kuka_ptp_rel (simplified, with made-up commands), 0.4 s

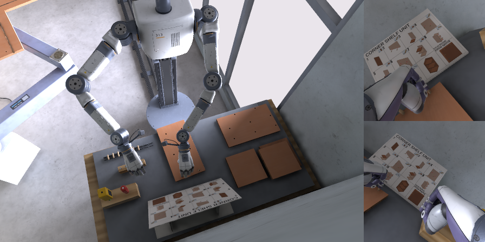R joints 69 54 -90 83 31 -17 60, 696 -276 154, 37 18 -91, 90 20 40, 0, tips 21 44 80, 17 47 124, 6 44 74, -10 40 66, -22 39 60. L joints 67 -5 -105 41 8 -37 101, 741 -81 65, 40 -13 -91, -91 6 -41, 0, tips 21 -44 81, 17 -49 125, 6 -43 74, -10 -40 66, -22 -39 60. Torso joints 833. Base. Camera 1043 -163 1412, -41 11 -90, 25 97 0

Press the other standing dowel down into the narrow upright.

R: PTP_REL {A1 -0.46, A2 0.79, A3 0.95, A4 1.58, A5 -1.06, A6 -0.88, A7 0.54}
L: PTP_REL {A1 1.63, A2 5.82, A3 5.57, A4 11.68, A5 -0.54, A6 -6.13, A7 -4.42}
L: SET_index({index_x 0.1, index_y 0.9, index_z -0.1})
